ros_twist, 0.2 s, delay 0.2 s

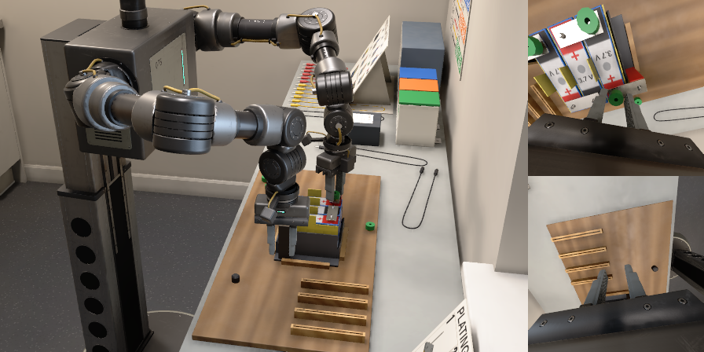R 497 -294 188, 0 0 -100, -99 -16 0, 31. L 548 46 145, 0 0 -100, 42 91 0, 31. Base. Camera 798 -1446 1009, -25 84 -48, 96 28 -1

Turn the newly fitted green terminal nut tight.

right_twist: {linear: {x: 0.000, y: 0.000, z: 0.000}, angular: {x: 0.00, y: 0.00, z: 0.00}}
right_gripper: {position: 0.031}
left_twist: {linear: {x: 0.000, y: -0.001, z: -0.002}, angular: {x: 0.00, y: 0.00, z: -1.94}}
left_gripper: {position: 0.012}
cmd_vel: {linear: {x: 0.000, y: 0.000}, angular: {z: 0.00}}
